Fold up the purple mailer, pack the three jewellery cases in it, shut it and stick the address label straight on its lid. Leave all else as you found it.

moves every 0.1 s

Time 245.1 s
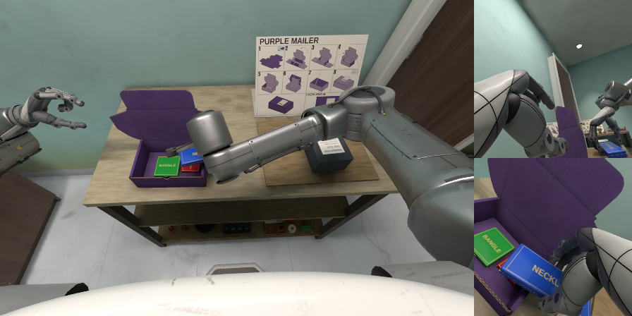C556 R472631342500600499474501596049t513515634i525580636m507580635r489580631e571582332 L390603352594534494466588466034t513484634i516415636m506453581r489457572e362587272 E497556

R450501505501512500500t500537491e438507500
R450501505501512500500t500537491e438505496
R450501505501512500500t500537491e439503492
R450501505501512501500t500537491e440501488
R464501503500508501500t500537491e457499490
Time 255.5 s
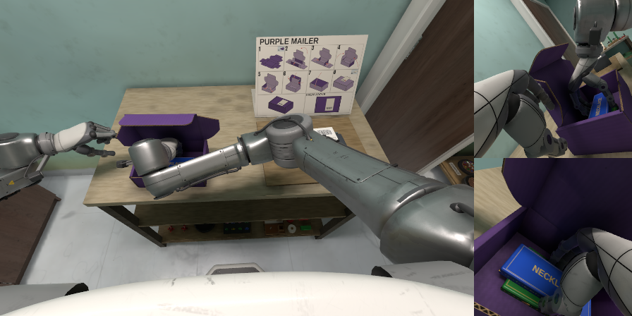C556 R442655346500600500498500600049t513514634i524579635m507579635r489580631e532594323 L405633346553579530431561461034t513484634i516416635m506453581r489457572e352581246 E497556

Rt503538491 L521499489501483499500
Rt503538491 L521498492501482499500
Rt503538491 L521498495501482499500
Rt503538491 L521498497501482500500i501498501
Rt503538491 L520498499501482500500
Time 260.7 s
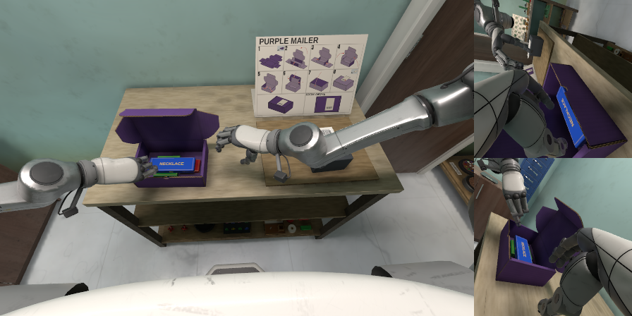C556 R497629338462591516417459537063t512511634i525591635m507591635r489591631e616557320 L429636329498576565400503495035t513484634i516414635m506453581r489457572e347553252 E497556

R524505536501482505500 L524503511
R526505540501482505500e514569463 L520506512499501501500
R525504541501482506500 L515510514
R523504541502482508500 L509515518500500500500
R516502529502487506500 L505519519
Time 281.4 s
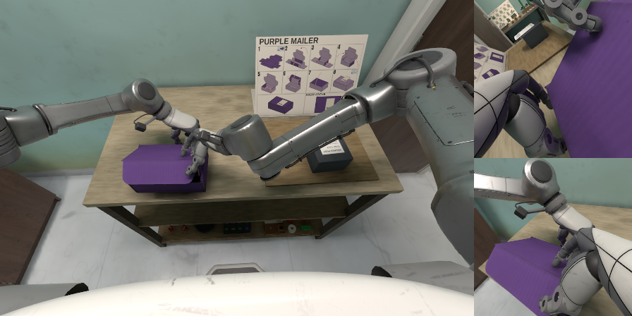C556 R464623327440573468468514594034t513516634i516586635m507547580r490544571e587564333 L457650361500600495400500498034t513484634i516414636m507453580r489456571e381574305 E497556

Ri500498500
hold
hold
R500502498507499500500
R499503497514498500500e496512499
R499503496516498500500i500500501
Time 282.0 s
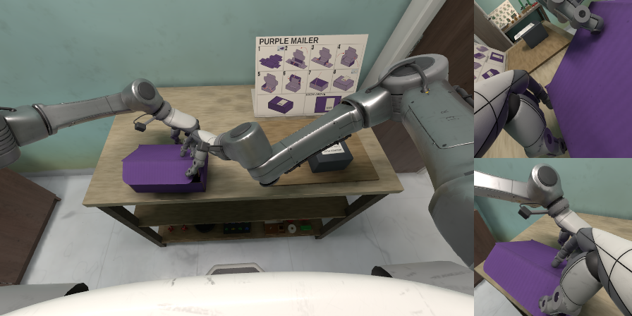C556 R464624327440577477466502594034t513516634i516584635m507547580r490544571e586566333 L457650361500600495400500498034t513484634i516414636m507453580r489456571e380574305 E497556

R499503497517498500500
R499504497517498499500
R499505497517498499500e493514498
R499505498517497500500e494512498
R498506500517496500500i500500499e495510498
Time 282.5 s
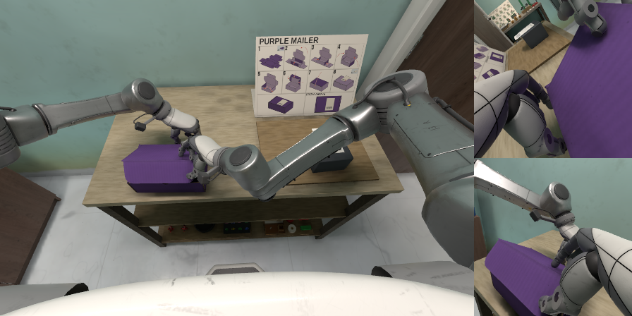C556 R463627327442581500462472588034t513516634i516585636m507547580r490544571e583574332 L457650361500600495400500498034t513484634i516414636m507453580r489456571e381574305 E497556

R498506504515495498500
R498507508513493496500i500501499
R496506509510490494500i500501500
R496505509507489492500
R498503506504493494500t500502500
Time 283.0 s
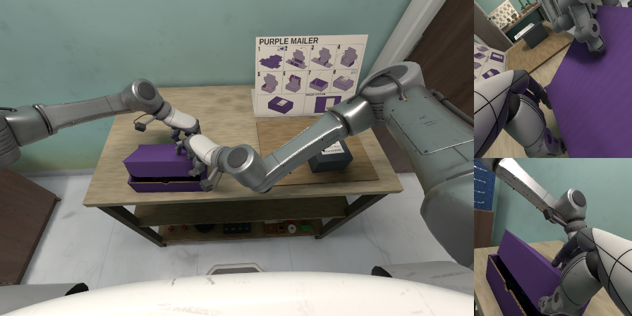C556 R461630331449586508446461574036t513515634i516586635m507547580r490544571e580571334 L457650362500600494400500498034t513484634i516414636m507453580r489456571e381574305 E497556

hold
R501504499
R501509497499500500500e498503500
R501511495496501500500t500502500e497506499
R501510495495502499500
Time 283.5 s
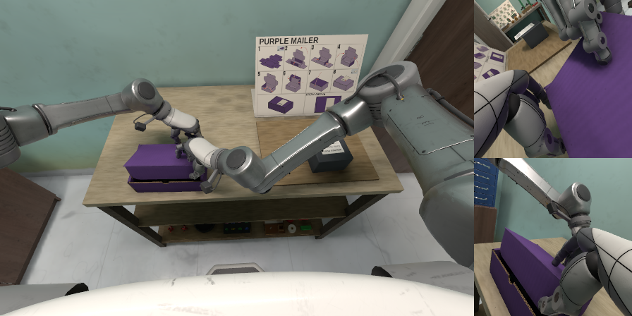C556 R461634329450586505445464576037t513514634i516587635m507547580r490544571e579571334 L457650362500600494400500497034t513484634i516414636m507453580r489456571e381574305 E497556

R501507497t501503500
Rt501504500i500498500
R501501500499500500500
Rt501505499
Rt501506499i499497500
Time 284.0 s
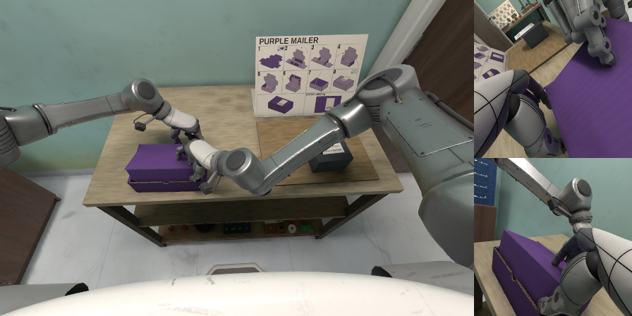C556 R461635329450587504446466577037t513514634i517587635m507547580r490544571e579573334 L457650362500600494400500497034t513484634i516414636m507453580r489456571e381574305 E497556

R501500500499501500500
R500502498494504501500t501506500
R500505496489507503500t501506500i500496500
R500508495487507503500e502511496 Li501501499
R501510493489506503500e501512495
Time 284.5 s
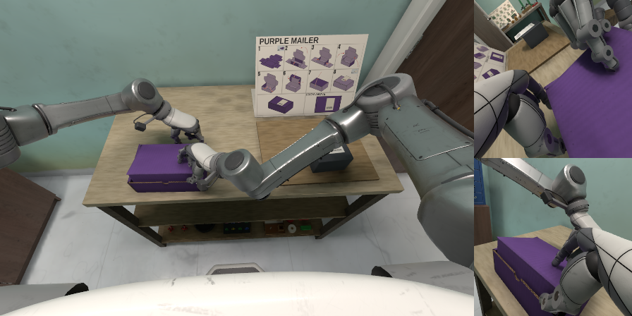C556 R461637327447584495454476586031t514520634i516586635m507547580r490544571e580576332 L457650361500600494400500498034t513484634i516415635m507453580r489456571e381574305 E497556

R501513492495505503500t500497500e501518493
R501516492500503502500i500496500 Li500499500
R501517493506501502500t499496500 Li499499501
R501517495509500502500
R501511496506500502500
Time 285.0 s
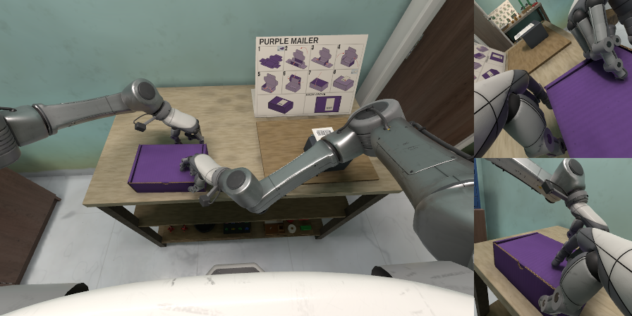C556 R461645325442582503459468585034t513516634i517586635m507547580r490544571e580588327 L457650362500600495400500498034t513484634i516414635m507453580r489456571e380574305 E497556

R501506498502500500500
hold
Ri499494500 L500499500
R500501499t500501500i499496500 L500497500t500499500i500502500
R502489497t501505500i500495500e500488506 L499486501t501496500i501506500
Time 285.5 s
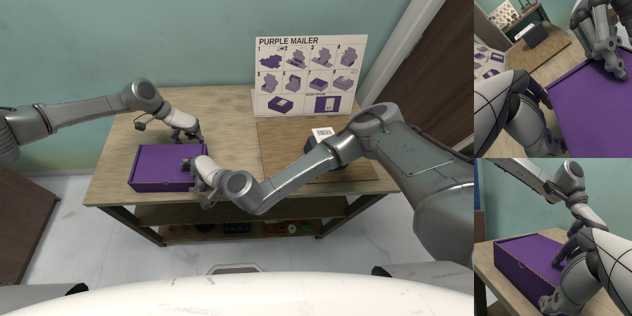C556 R461645324442582504459467585034t513516634i516586636m507547580r490544571e580590327 L457649362500600494400500498033t513484634i516415636m507453580r489456571e381574305 E497556

R505475495t501508501i499491500e503479510 L497475501t501492500i500509500
R510467496498500499500t501510500i500491500e508473510 L495470500t502490500i500511500
R516468500497500498500t501509500i500495500e514468509 L492472498500499500500t502490500i500506500
R528476509494500495500t500502500i500494500e524458507 L483477495501498499500t501492500i500506500
R539483519491501491500t500502500i500495500e533450504 L472484492501498499500t500497500i500504500
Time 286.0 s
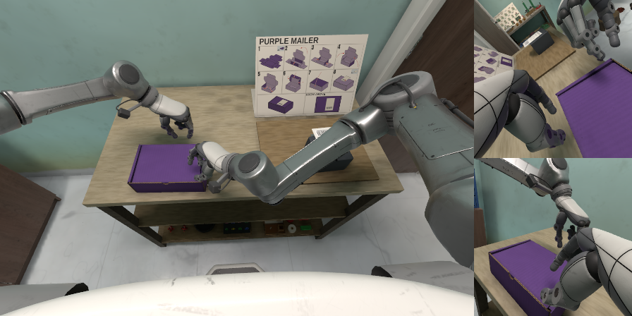C556 R471631326447585498458476587018t515527634i516576636m507547580r490544571e587574331 L451635361501600496400501496015t515471634i516427636m507453580r489456571e375566302 E497556

R546487524489501489500i500496499e536442500 L464489490501498499500i500501500
R549489526488502489500t501513497i502487497m500500498r500500498e535437496 L460490489501498499500t500496499i500506499m500500499
R550490527488502489500t500502500i500499500m499500500r499500500e530437492 L459491489501498499500t500499500i500502500m500499500
R551490528487501488500t500505499i500495499m500500499r500500499e523436489 L460491489501498499500t500498499i500504499
R551490528487501488500t499495501i499506501m500500501r500500501e512432489 L460492488501498499500t500500501i500499500
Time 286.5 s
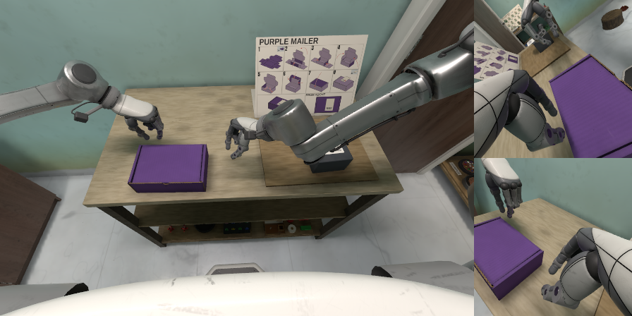C556 R496627339464591481458502591010t516532633i517569635m506547579r489544571e605543328 L431631356503600499400503492011t515469634i517431635m507453580r489456571e362561288 E497556

R551491528488502488500m500500501 L460491488501498499500
R550491528488502487500 L459491489501497498500m500501500
R548491527488501488500e478435493 L462491490
R538491522491501491500e476450495 L477495493500499500500
R527494515494501493500e475465499
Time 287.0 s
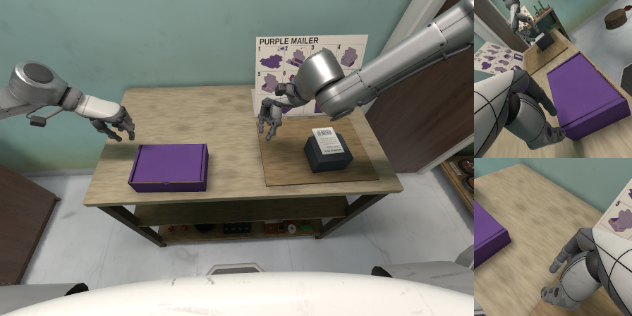C556 R523621354481590461464531588014t515529634i517572635m507547580r489544571e602510323 L411627351505600501401505488011t515469635i517430635m507453580r489456571e355556275 E497556

R522497512495500493500
R521498511496500494500 L502499500
R520497512496501494500e456471502
R520497511496501494500e467483503
R519499509496500494500e494501503
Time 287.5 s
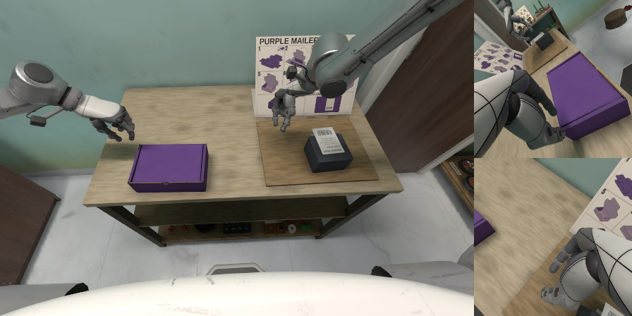C556 R534620360488588454469541586014t515529634i517572635m507547580r489544571e586495322 L411627351505600500401505488011t515469635i517430635m507453580r489456571e355556275 E497556

R519501507496499494500e519518503
R521502507495500495500e527524502
R521501509495500495500e524525502 L502498499
R528504514493500493500e517527505
R539509520490501491500
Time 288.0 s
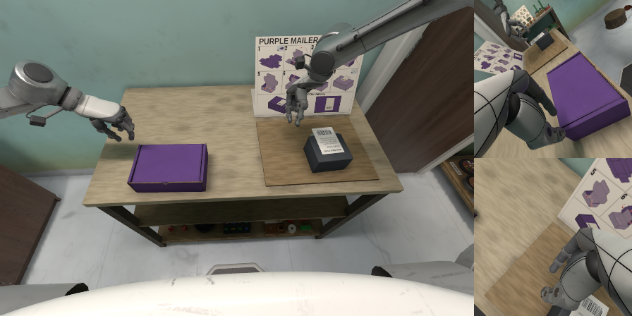C556 R544621365496584445473552581014t515529634i517572635m507547580r489544571e597506323 L411626351505600500401505488011t515469635i517430635m507453580r489456571e354556274 E497556

R546515523488502490500
R550519524487502489500
R550520524487501489500e487539518
R550521524487501489500e480545520
R537515517491501492500e482537516
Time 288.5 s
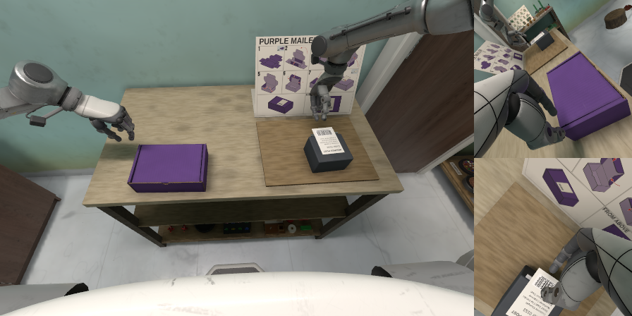C556 R573631379509565425489576565014t515529634i517572635m507547580r489544571e595526330 L411627351505600500401505488011t515469635i517430635m507453580r489456571e354556274 E497556

R516507506e489519509
R503500501500499498500e493507504
hold
hold
R501505499
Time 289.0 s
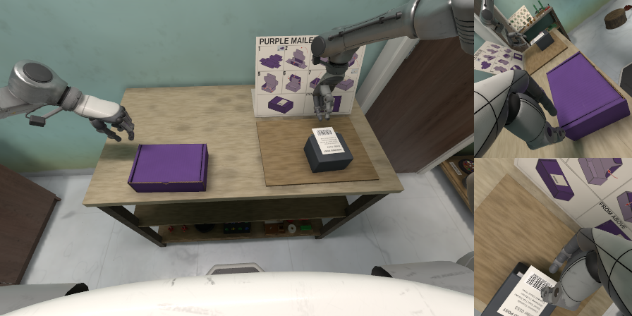C556 R575632380510564424491577563014t515529634i517572635m507547580r489544571e593530332 L411626351505600500401505488011t515469635i517430635m507453580r489456571e354556274 E497556

R501514498
R501518497
R501518497
R501514494
R502508490
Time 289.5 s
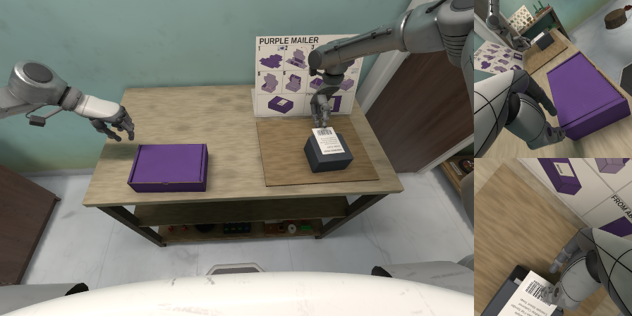C556 R575641378511564424491577563014t515529634i517572635m507547580r489544571e593535332 L411626351505600500401505488011t515469635i517430635m507453580r489456571e354556274 E497556

R503504487
R502502486
R502500489
hold
R501500498
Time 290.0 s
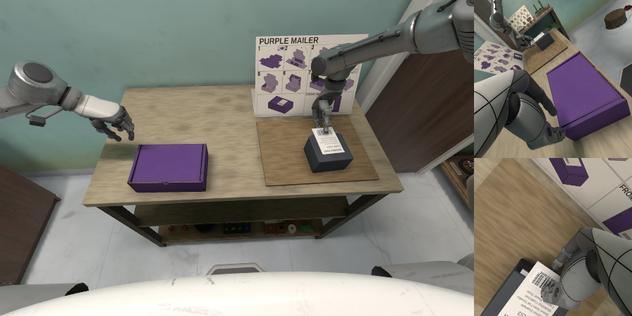C556 R576642374511564424491577564014t515529634i517572635m507547580r489544571e596533331 L411626351505600500401505488011t515469635i517430635m507453580r489456571e354556274 E497556

hold
Ri500502500
Rt501503500i500498500
Rt501504500i500497500
hold
Rt501503500i500497500
Rt501503500i500497500
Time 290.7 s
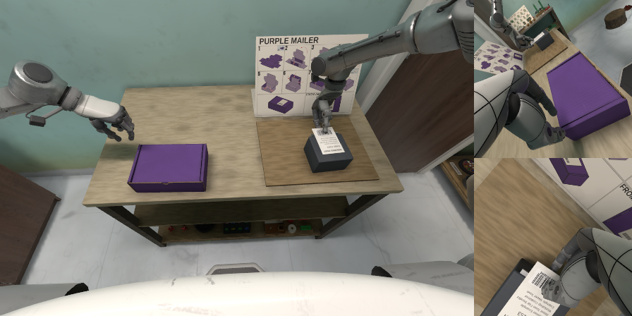C556 R576642374511564424491577563008t516534634i517569635m507547580r489544571e596533331 L411626351505600500401505488011t515469635i517430635m507453580r489456571e354556274 E497556

Ri500497500
Rt501503500i500497500
Ri500497500
Rt500503500i500496500
Ri500496500
Rt500503500i500496500
Rt500498500i500496500
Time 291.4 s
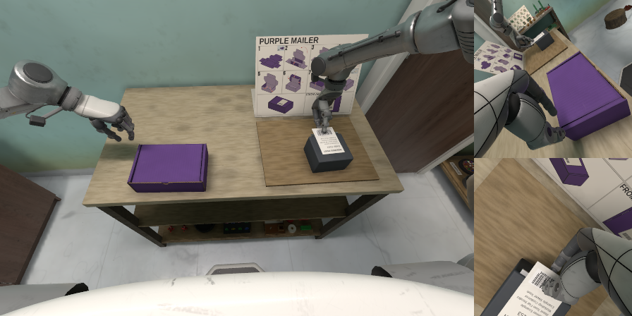C556 R576642374511564424491577563001t516538634i517563635m507547580r489544571e596533331 L411626351505600500401505488011t515469635i517430635m507453580r489456571e354556274 E497556

Ri500496500
Ri501496500
Ri501496500
Ri501496500
Rt500505499i500496498m500500499r500500499
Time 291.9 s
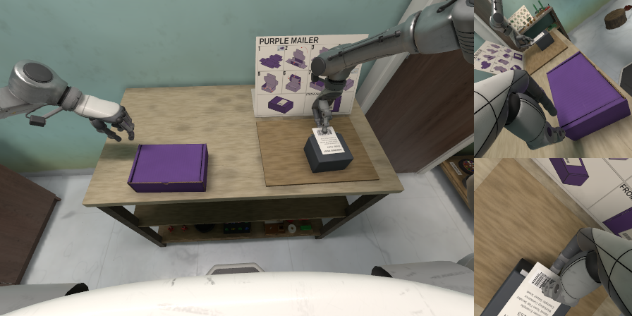C556 R576642374511564424491577563000t516535634i518557636m506547580r489544571e596533331 L411626351505600500401505488011t515469635i517430635m507453580r489456571e354556274 E497556

Rt501511497i501491496m500500497r500500497
Rt501515496i502488495m500500496
Rt501514496i502491497r500500497
Rt501514496i501493497m500500497r500500497
Rt501513496m500500497r500500497
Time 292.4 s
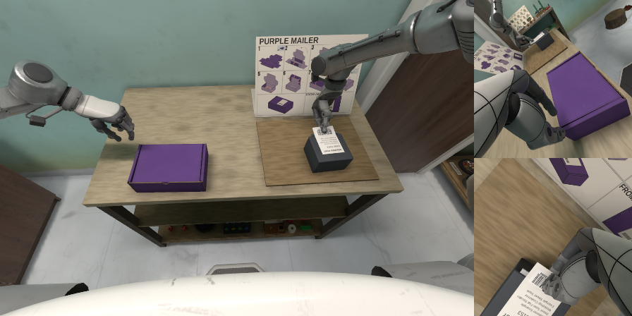C556 R576642374511564424491577563000t516538634i519552634m507547576r489544567e596533331 L411626351505600500401505488011t515469635i517430635m507453580r489456571e354556274 E497556

Rt501513496m500500497r500500497
Rt501513496m500500497r500501497
Rt501513496m500500497r500501497
Rt501513496m500500497r500501497
Rt501513496m500500497
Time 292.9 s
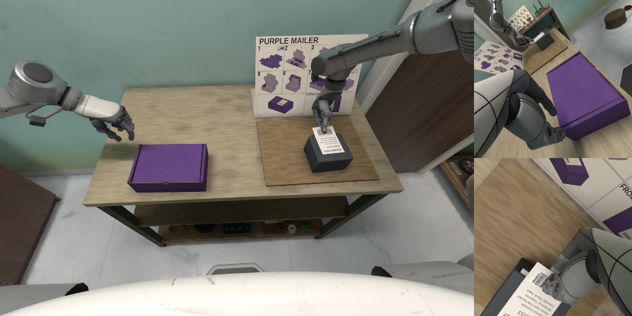C556 R576642374511564424491577563000t517538634i519553634m507547571r489545563e596533331 L411626351505600500401505488011t515469635i517430635m507453580r489456571e354556274 E497556

Rt501513496m500501497r500501498
R500496499t501513495e495498502
R500489498t501513495r500501499
R500485498t501513496i501493497m500501499r500501499
R500483499t500511497i501492497
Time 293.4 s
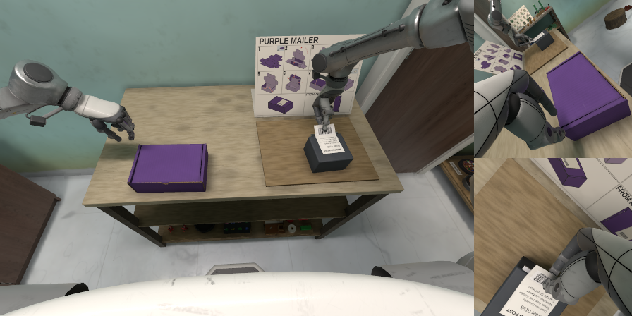C556 R576638373511564424491577564000t517541633i519553634m507548568r489546560e596530330 L411627351505600500401505488011t515469635i517430635m507453580r489456571e354556274 E497556

R501482498t500510497
R501480497t500510497
R501476496t500511496i502491496
R502471495t500511496e502483495
R501469495500499500500t500511496e501482495
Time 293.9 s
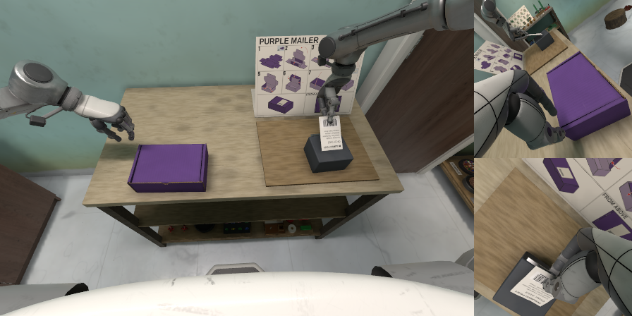C556 R576626372510564424491576564000t517541633i519553634m507549568r489546560e599521327 L411627351505600500401505488011t515469635i517430635m507453580r489456571e354556274 E497556

R500469496t500511496e501483494
R495473495500497500500t500511497
R489478493500493500500t500511497
R481486492499488500500t500511496
R472493490499483500500t500510496i501490496
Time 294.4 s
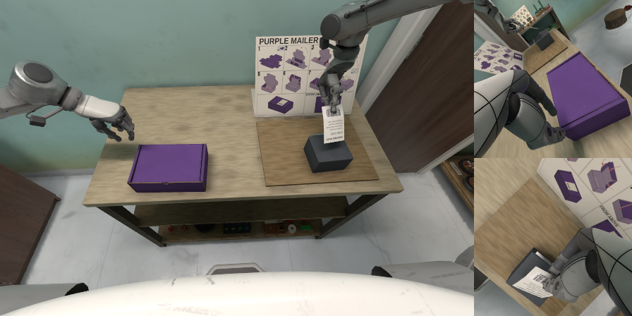C556 R572613370519565426484576563000t517542633i519553634m507549568r489546560e599512324 L411627351505600500401505488011t515469635i517430635m507453580r489456571e354556274 E497556

R466498489500479500500t500510496e478496509
R464500488500478500500t500510496e475497510
R464501487500478500500t500511496e475499510
R464501487500478500500t500511496e475500510
R465501487500478500500t500512496e476501509
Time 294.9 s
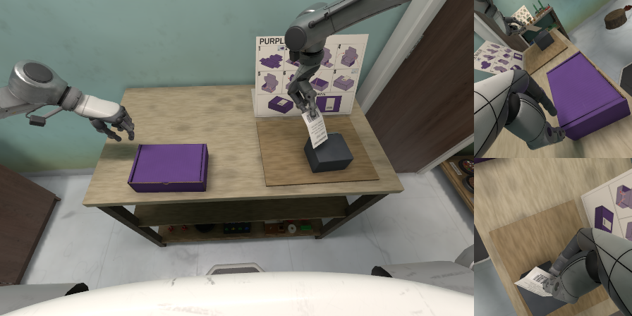C556 R553613364548564440460577550000t517541633i519553634m507549568r489546560e587509328 L411627351505600500401505488011t515469635i517430635m507453580r489456571e354556274 E497556

R465502487500477501500t500512496e474502509
R465501487500477501500t500511496e473501508
R465501487500478500500t500511496e473501507
R465501486500478500500t500511496e472503507
R465501486500478500500t500511496e472503506
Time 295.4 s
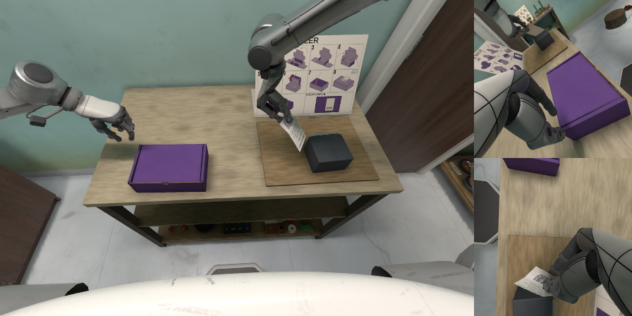C556 R534614358569564466443577529000t517541633i519553634m507549568r489546560e573508331 L411627351505600500401505488011t515469635i517430635m507453580r489456571e354556274 E497556

R466501486500478501500t500511496e472503505
R467501486500478501500t500511496e472503504
R467501486500478500500t500512496e471504503
R466501487500478500500t499512496e471503502
R467501486500478501500t499512496
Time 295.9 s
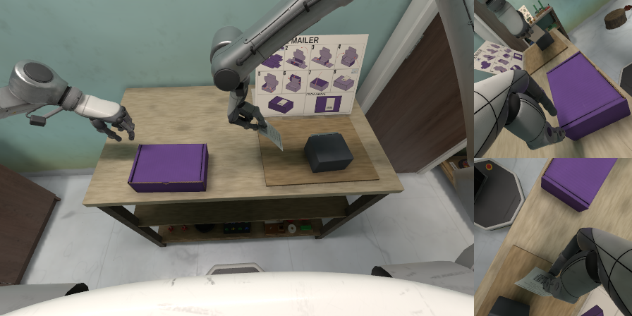C556 R515615352577564498436577502000t517541633i519553634m507549568r489546560e557508333 L411627351505600500401505488011t515469635i517430635m507453580r489456571e354556274 E497556

R467501486500477501500t499511496
R468501486500477500500t499511496
R468501486500478500500t499511496
R468501486500478500500t499512496e472504498
R468501486500478501500t499512496e472502496
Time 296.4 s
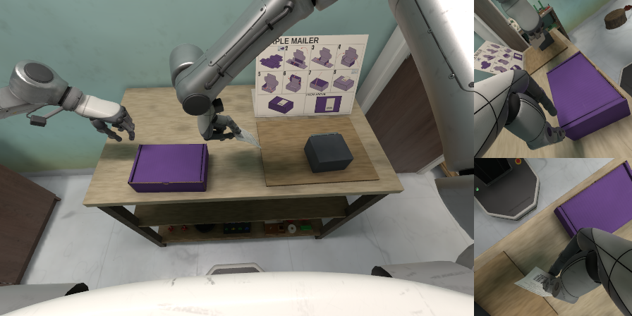C556 R498616347572564528440577477000t517541633i519553634m507549568r489546560e543510332 L411627351505600500401505488011t515469635i517430635m507453580r489456571e355556275 E497556

R468501487500478501500t499512496e474505496
R469501487500477500500t499512496
R470501487500477500500t499511496
R470501487500478501500t499511496
R469501487500478501500t499512496
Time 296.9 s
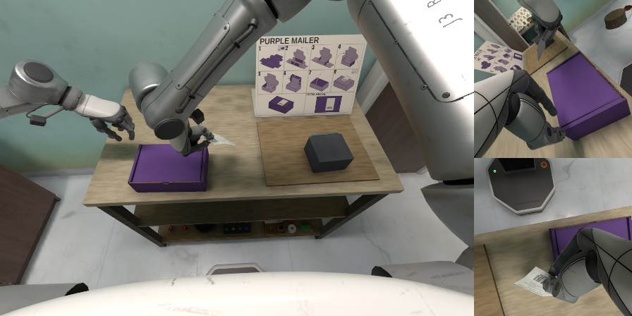C556 R478617341551564557457577452000t517541633i519553634m507549568r489546560e530512330 L412626351505600500401505488011t515469635i517430635m507453580r489456571e355556275 E497556

R469501487500477500500t499512496e477505494
R469501488500477500500t499512496
R470500488500478501500t499512496
R470500488500478501500t499512496
R471501489500477500500t499512496
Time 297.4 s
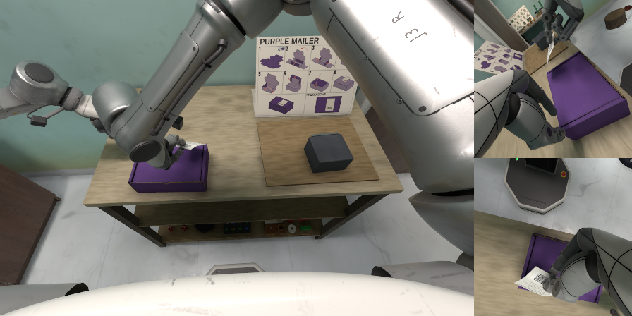C556 R459618335522564573481576438000t517541633i519553634m507549568r489546560e519515326 L412627351505600500401505488011t515469635i517430635m507453580r489456571e355556275 E497556

R470501489500477500500t499512496
R470500489501478501500t499512496e482505492
R478500491501483501500t499512496
Rt499512496
R500499499t498512496
